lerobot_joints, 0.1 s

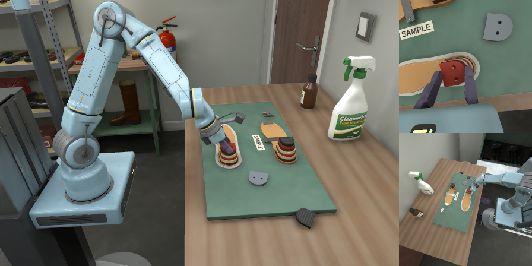R joints -41 27 -60 125 73 33 91, 547 -42 78, 54 0 -84, 0 -100 0, 45. Torso joints 573. Base. Camera 456 -762 584, 0 85 -52, 100 -3 -4
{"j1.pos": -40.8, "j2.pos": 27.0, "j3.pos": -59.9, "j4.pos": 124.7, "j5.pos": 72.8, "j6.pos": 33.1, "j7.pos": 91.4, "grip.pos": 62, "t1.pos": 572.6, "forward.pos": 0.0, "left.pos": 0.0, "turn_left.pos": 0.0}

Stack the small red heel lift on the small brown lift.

{"j1.pos": -40.6, "j2.pos": 27.2, "j3.pos": -59.7, "j4.pos": 124.7, "j5.pos": 73.2, "j6.pos": 33.1, "j7.pos": 91.0, "grip.pos": 50, "t1.pos": 572.7, "forward.pos": -0.1, "left.pos": 0.0, "turn_left.pos": 0.0}
